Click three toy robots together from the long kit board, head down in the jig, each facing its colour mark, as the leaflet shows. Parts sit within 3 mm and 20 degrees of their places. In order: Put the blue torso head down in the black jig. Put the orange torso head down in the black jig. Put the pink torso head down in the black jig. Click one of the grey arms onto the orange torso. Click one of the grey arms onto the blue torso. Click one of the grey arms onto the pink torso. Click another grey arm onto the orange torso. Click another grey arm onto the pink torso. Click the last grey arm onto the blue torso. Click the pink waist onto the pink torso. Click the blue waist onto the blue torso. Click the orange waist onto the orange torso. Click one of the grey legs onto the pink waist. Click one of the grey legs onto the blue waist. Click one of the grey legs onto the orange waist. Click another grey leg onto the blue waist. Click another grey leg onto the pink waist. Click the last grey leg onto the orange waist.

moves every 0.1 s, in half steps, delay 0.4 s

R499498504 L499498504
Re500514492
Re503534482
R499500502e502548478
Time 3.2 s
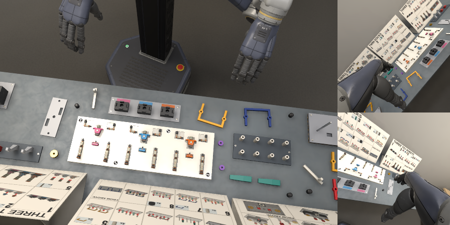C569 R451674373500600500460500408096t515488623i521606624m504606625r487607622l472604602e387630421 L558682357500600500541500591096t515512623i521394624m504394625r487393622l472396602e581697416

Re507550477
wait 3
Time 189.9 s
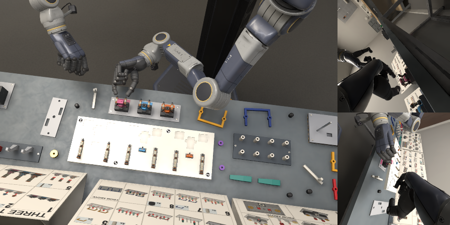C569 R425723368473581448587497450019t516523607i517571608m506544574r490540566l479539560e435687478 L467735358486499401599500486014t515474624i515432625m507457569r490459560l478459555e540709344

L487432517536502491500e483478493
L489440509536502491500r500500501e489484495
L492452498536502491500m500500501e496488491
L496464486538500492500
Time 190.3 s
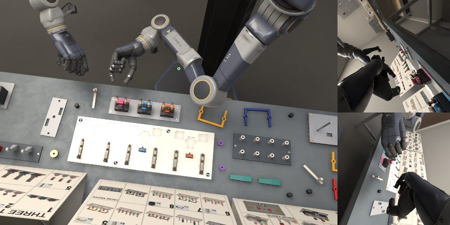C569 R425723368473581448587497450019t516523607i517571608m506544574r490540566l479539560e435687478 L465725365486516402599499486016t515475624i515431625m507457573r490460565l479461559e538707345

L499476475538500492500
L502488463536500491500
L505500454536500491500
L509508446536500491500
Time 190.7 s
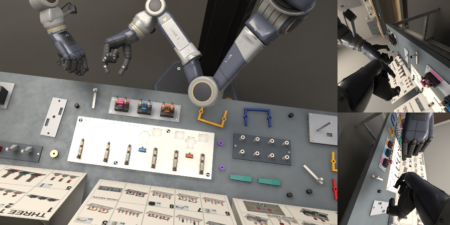C569 R425723368473581448587497450019t516523607i517571608m506544574r490540566l479539560e435687478 L462714366486543411599496483016t515475624i515431625m506457574r490460566l478461560e535704344

L513514441536498490500
L513518439536496490500
L513518439536496491500
L514514444535496493500
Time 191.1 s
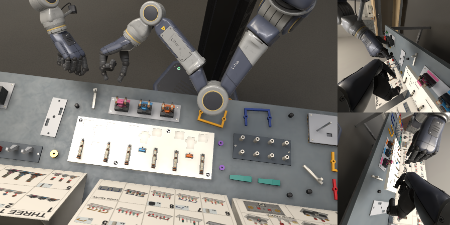C569 R425723368473581448587497450019t516523607i517571608m506544574r490540566l479539560e435687478 L462713358491567426598494482016t515475624i515431625m506457574r490460566l478461560e541705339

L514506450537496494500
L515500454537496494500e521496485
L515498454537494496500e517492484
L517496455537494496500
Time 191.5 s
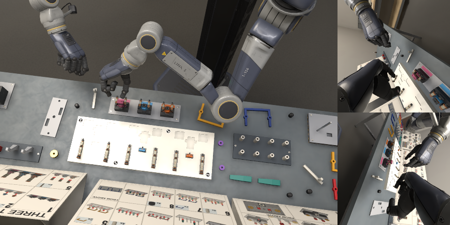C569 R425723368473581448587497450019t516523607i517571608m506544574r490540566l479539560e435687478 L465718345498585447598492483016t515475624i515431625m506457574r490460566l478461560e550708335

L517498455537496496500
L518502453537496496500
L521510448538494498500
L524516446538494498500
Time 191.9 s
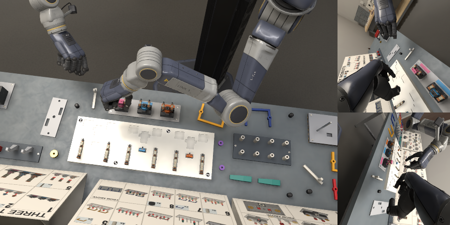C569 R425723368473581448587497450019t516523607i517571608m506544574r490540566l479539560e435687478 L468719336503596473598492484016t515475624i515431625m506457574r490460566l478461560e555708332

L528522446538496498500
L530526446535498500500
L529532448535496500500
L531536451538496498500
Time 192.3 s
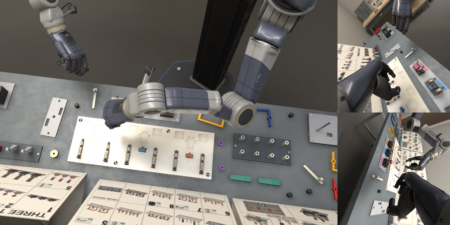C569 R425723368473581448587497450019t516523607i517571608m506544574r490540566l479539560e435687478 L471720326506600502599494486016t515475624i515431625m506457574r490460566l478461560e558707330

L534538454538498498500
L532538459535498500500
L527532470529498500500
L523524479521500500500
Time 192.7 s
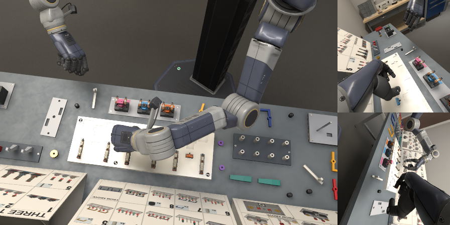C569 R425723368473581448587497450019t516523607i517571608m506544574r490540566l479539560e435687478 L477727315507595530599497487016t515475624i515431625m506457574r490460566l478461560e560707329

L514514487515500500500
L510508495509500498500
L507504498504500499500
hold
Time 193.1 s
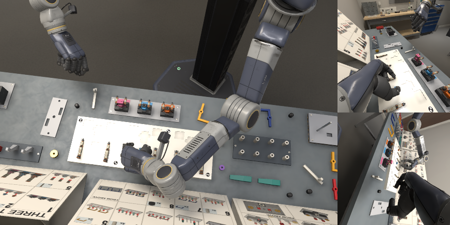C569 R425723368473581449587497450019t516523607i517571608m506544574r490540566l479539560e435687478 L483734308507585553599500488016t515475624i515431625m506457574r490460566l478461560e560705327

L502500501
hold
hold
L504504501
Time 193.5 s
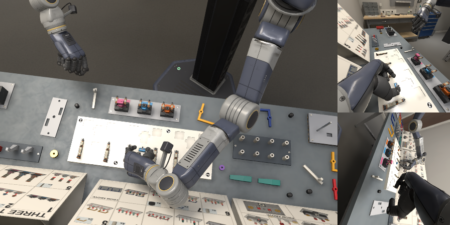C569 R425723368473581448587497450019t516523607i517571608m506544574r490540566l479539560e435687478 L485736307507581558599500488016t515475624i515431625m506457574r490460566l478461560e559703326

L504510499
L504522501
L502528501
L502526501
L502518501
L503510503
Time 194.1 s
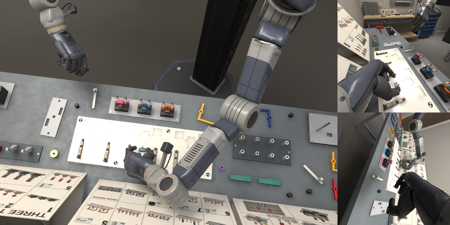C569 R425723368473581448587497450019t516523607i517571608m506544574r490540566l479539560e435687478 L485737306507581558599500488016t515475624i515431625m506457574r490460566l478461560e559703326

L503504503
L502500501
hold
hold
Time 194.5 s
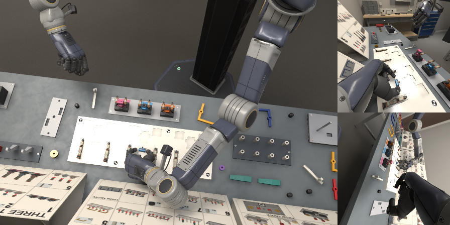C569 R425723368473581449587497450019t516523607i517571608m506544574r490540566l479539560e435687478 L485743306507581558599500488016t515475624i515431625m506457574r490460566l478461560e558704327

hold
Lt500497500i500503500
hold
Li500503500
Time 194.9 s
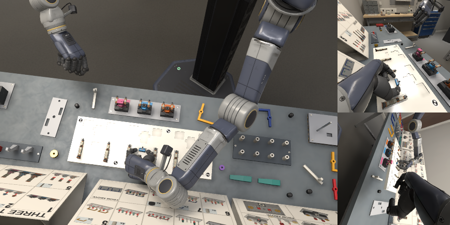C569 R425723368473581448587497450019t516523607i517571608m506544574r490540566l479539560e435687478 L485744306507581558599500488016t515475624i515431625m506457574r490460566l478461560e558704327

Lt500497500i500504500
hold
Li500504500
Lt500501500i499500500
Lt501495499i501506498m500500499r500500499l501500499
Lt501488497i502512496m500500497r500500497l501500497
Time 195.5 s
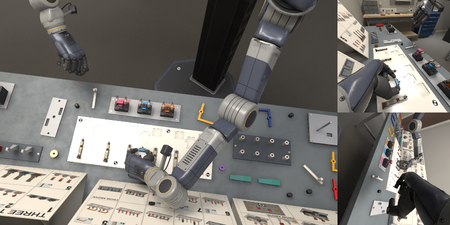C569 R425723368473581448587497450019t516523607i517571608m506544574r490540566l479539560e435687478 L485743306507581558599500488012t515472624i516434625m506457574r490460566l478461560e558704327

Lt502484496i503516495
Li502514496m500500497r500500497
Lt501484495m500500497r500500497l501500497
Li501514495m500500497
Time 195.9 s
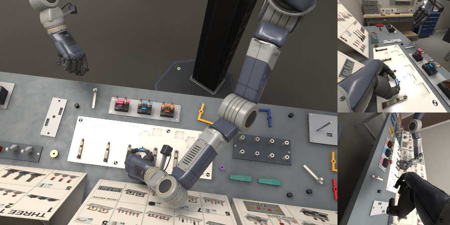C569 R425723368473581448587497450019t516523607i517571608m506544574r490540566l479539560e435687478 L485743306507581558599500488010t515471624i516437625m506457574r490460566l479461559e558704327

Lm500500497r500500497
Li502515495m500500497r500500497l500500498
L504496501
L504490501t501490497i502510497m500500497r500499497l500500498
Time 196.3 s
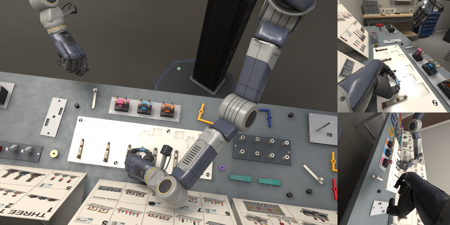C569 R425723368473581448587497450019t516523607i517571608m506544574r490540566l479539560e435687478 L485743306507581558599500488008t515470624i516438625m506456570r490460562l479461556e558704327

L503484503t501495499i501505499m500500497l500499498
L501478502
L502476501m500499498r499498499
L502476501l500499500
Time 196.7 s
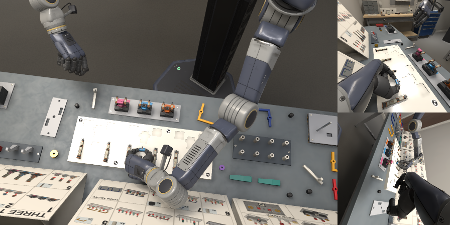C569 R425723368473581448587497450019t516523607i517571608m506544574r490540566l479539560e435687478 L485743306507581558599500488008t515470624i515438625m506456567r491460559l479461553e558704327

L504480501t500492498i501507498m500499500
L504486501
L502492501
hold
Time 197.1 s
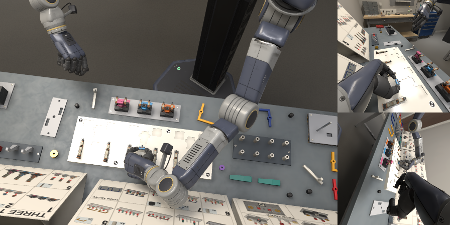C569 R425723368473581448587497450019t516523607i517571608m506544574r490540566l479539560e435687478 L485739306507581558599500488009t516471624i516437625m506456563r490459557l479460552e559703327

L501498502
L503498503
hold
hold
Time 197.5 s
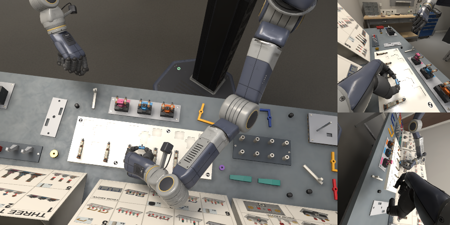C569 R425723368473581448587497450019t516523607i517571608m506544574r490540566l479539560e435687478 L485736306507581558599500488009t515471624i516437625m506455564r490458557l478459552e559703326

hold
L498470506492500500500
L494440513484502499500e510496493
L491416523475502499500t501492498i501508498r500499500
L491406531470500498500t501490497i501510497
R502498501 L492418535466500496500t501488497i501511497m500500499r500499499l500499499
